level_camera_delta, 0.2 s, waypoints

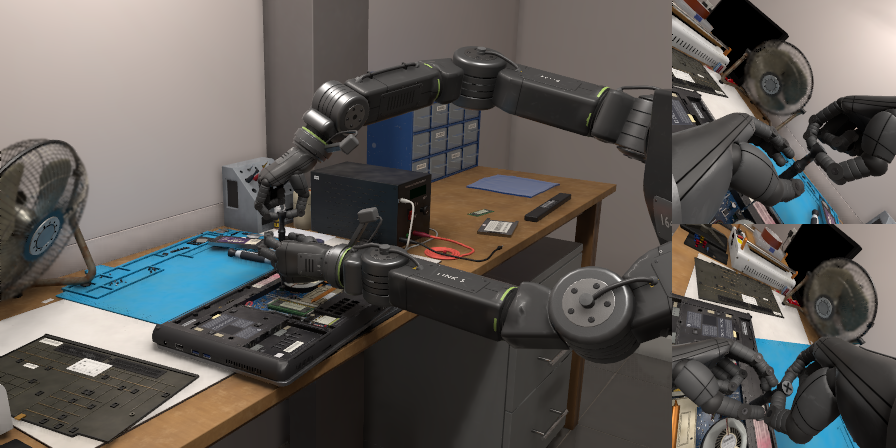R -87 314 1089, -3 100 -3, -96 -3 -28, 3, tips 17 27 89, 16 48 90, 5 38 53, -9 36 47, -18 35 43. L -84 339 1080, -36 0 93, 93 0 36, 23, tips 13 -22 105, 20 -57 106, 5 -57 105, -8 -34 55, -18 -33 50. Camera 450, 0 28 96, 100 0 0

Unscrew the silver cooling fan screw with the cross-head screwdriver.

R498506500499460501497t499513495i503487494m500500500r500499500l501499501 L499501500500500500501t500500500i500501500m500501500r500499500l500500500
